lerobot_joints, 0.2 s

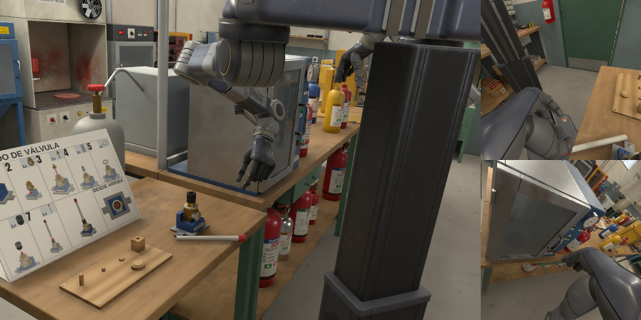R joints 62 77 -51 102 64 -97 25, 498 -321 453, 0 0 -100, 100 0 0, 96, tips 15 -12 123, 21 106 124, 4 106 125, -13 107 122, -28 104 102. L joints 1 80 -116 68 114 -102 -110, 348 93 187, 2 46 -89, 100 -9 -2, 24, tips 15 -20 124, 15 -74 125, 6 -44 75, -10 -41 66, -21 -39 60. Torso joints 805. Base. Camera -598 495 596, 88 -36 -32, -36 -93 8
{"right_j1.pos": 62.3, "right_j2.pos": 77.3, "right_j3.pos": -51.0, "right_j4.pos": 102.0, "right_j5.pos": 64.2, "right_j6.pos": -97.4, "right_j7.pos": 24.6, "right_grip.pos": 100, "right_thumb_x.pos": 14.9, "right_thumb_y.pos": -12.0, "right_thumb_z.pos": 123.1, "right_index_x.pos": 21.1, "right_index_y.pos": 105.6, "right_index_z.pos": 124.2, "right_middle_x.pos": 3.9, "right_middle_y.pos": 106.3, "right_middle_z.pos": 125.3, "right_ring_x.pos": -12.6, "right_ring_y.pos": 106.7, "right_ring_z.pos": 121.6, "right_little_x.pos": -28.1, "right_little_y.pos": 104.4, "right_little_z.pos": 102.2, "left_j1.pos": 0.7, "left_j2.pos": 80.1, "left_j3.pos": -116.0, "left_j4.pos": 67.8, "left_j5.pos": 113.9, "left_j6.pos": -101.9, "left_j7.pos": -110.4, "left_grip.pos": 25, "left_thumb_x.pos": 15.0, "left_thumb_y.pos": -19.9, "left_thumb_z.pos": 124.1, "left_index_x.pos": 15.0, "left_index_y.pos": -74.0, "left_index_z.pos": 125.1, "left_middle_x.pos": 6.3, "left_middle_y.pos": -43.6, "left_middle_z.pos": 74.5, "left_ring_x.pos": -9.6, "left_ring_y.pos": -40.5, "left_ring_z.pos": 66.1, "left_little_x.pos": -21.3, "left_little_y.pos": -38.9, "left_little_z.pos": 59.8, "t1.pos": 804.6, "forward.pos": 0.0, "left.pos": 0.0, "turn_left.pos": 0.0}

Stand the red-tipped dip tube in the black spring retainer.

{"right_j1.pos": 62.0, "right_j2.pos": 78.0, "right_j3.pos": -50.5, "right_j4.pos": 101.6, "right_j5.pos": 64.7, "right_j6.pos": -97.8, "right_j7.pos": 24.7, "right_grip.pos": 100, "right_thumb_x.pos": 14.9, "right_thumb_y.pos": -12.0, "right_thumb_z.pos": 123.1, "right_index_x.pos": 21.1, "right_index_y.pos": 105.6, "right_index_z.pos": 124.3, "right_middle_x.pos": 3.9, "right_middle_y.pos": 106.3, "right_middle_z.pos": 125.3, "right_ring_x.pos": -12.6, "right_ring_y.pos": 106.7, "right_ring_z.pos": 121.6, "right_little_x.pos": -28.1, "right_little_y.pos": 104.3, "right_little_z.pos": 102.2, "left_j1.pos": -6.1, "left_j2.pos": 74.1, "left_j3.pos": -120.4, "left_j4.pos": 61.3, "left_j5.pos": 109.7, "left_j6.pos": -97.6, "left_j7.pos": -114.0, "left_grip.pos": 25, "left_thumb_x.pos": 15.1, "left_thumb_y.pos": -19.8, "left_thumb_z.pos": 124.1, "left_index_x.pos": 14.8, "left_index_y.pos": -74.3, "left_index_z.pos": 125.2, "left_middle_x.pos": 6.3, "left_middle_y.pos": -43.4, "left_middle_z.pos": 75.0, "left_ring_x.pos": -9.7, "left_ring_y.pos": -40.5, "left_ring_z.pos": 66.3, "left_little_x.pos": -20.9, "left_little_y.pos": -38.4, "left_little_z.pos": 59.5, "t1.pos": 800.1, "forward.pos": 0.0, "left.pos": 0.0, "turn_left.pos": 0.0}
